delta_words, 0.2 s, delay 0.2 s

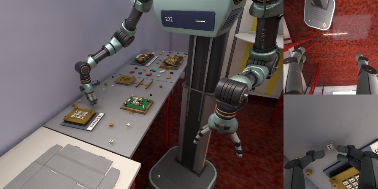R -355 593 889, 0 100 0, 62 0 -79, 27, tips 0 -22 129, 12 21 131, -12 22 130. L 250 505 431, 0 100 0, 86 0 -51, 126, tips 0 75 145, 12 -74 147, -12 -74 147. Base. Camera 621, -3 53 85, 100 6 0

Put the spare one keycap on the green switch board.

R left 1 down 18 ccw 1 close 10t500504500i500493500m500493500 L right 0 B500500500
